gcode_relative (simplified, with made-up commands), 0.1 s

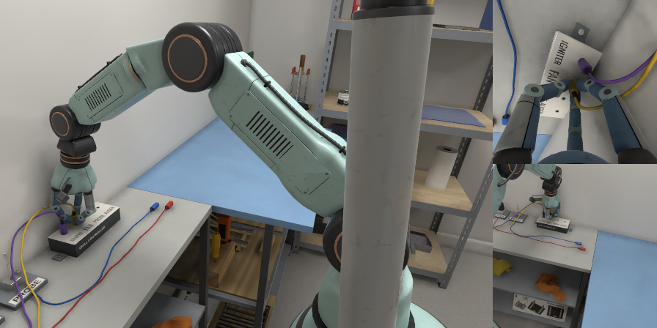R 608 100 62, 15 7 -99, 97 19 16, 8, tips 0 -16 146, 9 5 147, -8 5 147. Base. Camera -88 482 556, 46 -78 -42, -84 -54 7

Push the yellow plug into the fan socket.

G91 G1 X0.0 Y0.0 Z0.0 A0.0 B0.0 C0.0 S16.4
